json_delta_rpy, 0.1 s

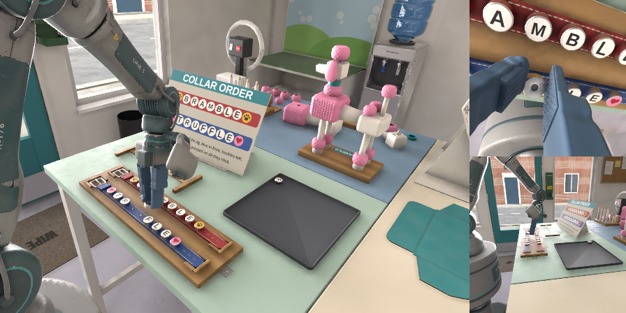R 391 95 875, -25 -17 -95, 4 -99 16, 20. Base. Camera 44 -446 1370, 66 56 -50, 66 -75 4

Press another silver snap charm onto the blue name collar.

{"arm": {"position": {"x": 0.3, "y": 0.1, "z": 0.0}, "grip": 0.14}}
